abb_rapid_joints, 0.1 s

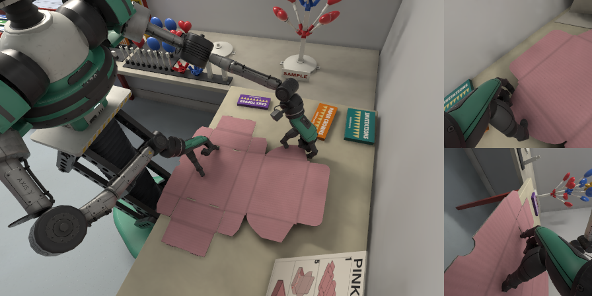R joints 52 30 -100 111 0 -46 14, 355 73 12, 58 -4 -81, 7 100 0, 73, tips 15 -13 123, 15 106 123, 6 43 74, -10 40 66, -22 39 60. L joints 52 21 -41 50 54 -55 2, 634 182 29, -17 -18 -97, -97 21 13, 38, tips 15 -10 115, 15 -83 115, 6 -43 74, -10 -40 66, -21 -39 60. Torso joints 309. Base. Camera 670 -374 773, -30 53 -79, 92 37 -11
T_ROB_R: MoveAbsJ [52.3,29.5,-99.8,110.9,0.4,-45.7,14.1], vmax, fine, tool0;
T_ROB_R: g_MoveTo 73.1;
T_ROB_R: Set_thumb [14.7,-13.2,122.7];
T_ROB_R: Set_index [15.3,106.4,123.4];
T_ROB_R: Set_middle [6.3,43.5,74.3];
T_ROB_R: Set_ring [-9.9,40.0,66.0];
T_ROB_R: Set_little [-21.6,39.1,59.9];
T_ROB_L: MoveAbsJ [51.7,21.5,-40.9,49.8,54.1,-55.1,1.7], vmax, fine, tool0;
T_ROB_L: g_MoveTo 37.6;
T_ROB_L: Set_thumb [15.5,-10.4,115.5];
T_ROB_L: Set_index [15.4,-82.6,114.8];
T_ROB_L: Set_middle [6.3,-43.4,74.2];
T_ROB_L: Set_ring [-9.7,-40.5,66.2];
T_ROB_L: Set_little [-21.4,-39.3,60.0];
Set_torso [308.7];
Set_base [0.0,0.0,0.0];

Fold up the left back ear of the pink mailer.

T_ROB_R: MoveAbsJ [52.0,28.8,-100.5,108.8,1.1,-44.9,13.9], vmax, fine, tool0;
T_ROB_R: g_MoveTo 58.5;
T_ROB_R: Set_thumb [28.5,-4.4,125.5];
T_ROB_R: Set_index [27.2,105.7,124.1];
T_ROB_R: Set_middle [6.3,43.5,74.2];
T_ROB_R: Set_ring [-9.9,40.0,66.1];
T_ROB_R: Set_little [-21.4,39.1,60.0];
T_ROB_L: MoveAbsJ [52.0,21.1,-40.8,48.8,54.4,-55.0,1.0], vmax, fine, tool0;
T_ROB_L: g_MoveTo 36.6;
T_ROB_L: Set_thumb [15.4,-13.6,112.3];
T_ROB_L: Set_index [15.4,-81.5,115.9];
T_ROB_L: Set_middle [6.3,-43.4,74.3];
T_ROB_L: Set_ring [-9.7,-40.5,66.3];
T_ROB_L: Set_little [-21.2,-39.3,60.0];
Set_base [-0.1,-0.1,0.0];
